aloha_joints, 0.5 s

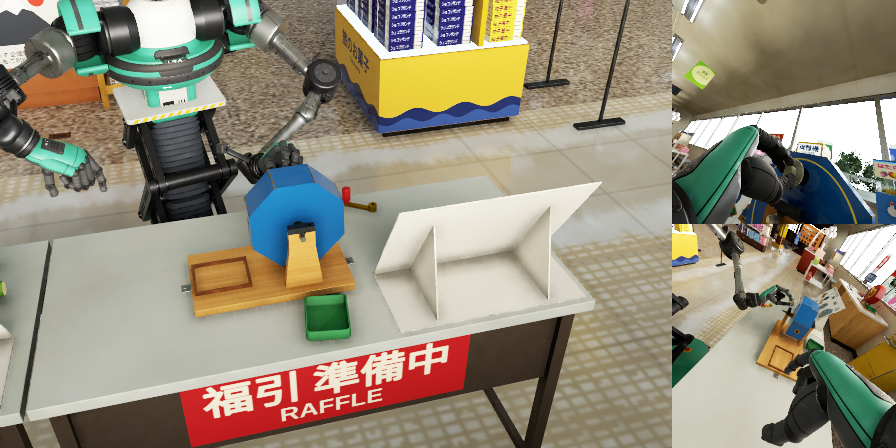R joints 88 49 -59 56 -71 98 121, 563 -322 263, -17 6 -98, 29 96 0, 54, tips 15 0 124, 15 94 125, 6 43 74, -10 41 66, -21 39 60. L joints 62 33 -93 93 -62 -91 159, 604 103 209, 98 -21 1, -13 -63 -76, 7, tips 16 -34 124, 24 -56 125, 7 -56 125, -10 -42 56, -22 -42 51. Torso joints 238. Base. Camera 1804 -356 951, -74 36 -57, 44 90 -1
[1.079, 0.584, -1.623, 1.629, -1.081, -1.589, 2.770, 0.07, 0.016, -0.034, 0.124, 0.024, -0.056, 0.125, 0.007, -0.056, 0.125, -0.010, -0.042, 0.056, -0.022, -0.042, 0.051, 1.531, 0.848, -1.029, 0.971, -1.233, 1.712, 2.118, 0.56, 0.015, 0.000, 0.124, 0.015, 0.094, 0.125, 0.006, 0.043, 0.074, -0.010, 0.041, 0.066, -0.021, 0.039, 0.060, 0.238, 0.000, 0.000, 0.000]

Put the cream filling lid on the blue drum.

[1.109, 0.542, -1.631, 1.550, -1.052, -1.563, 2.800, 0.00, 0.016, -0.052, 0.118, 0.022, -0.048, 0.122, 0.006, -0.045, 0.119, -0.011, -0.042, 0.057, -0.021, -0.042, 0.051, 1.531, 0.848, -1.029, 0.970, -1.233, 1.712, 2.117, 0.56, 0.016, 0.000, 0.124, 0.015, 0.094, 0.125, 0.006, 0.043, 0.074, -0.010, 0.041, 0.065, -0.021, 0.039, 0.059, 0.238, 0.000, 0.000, 0.000]
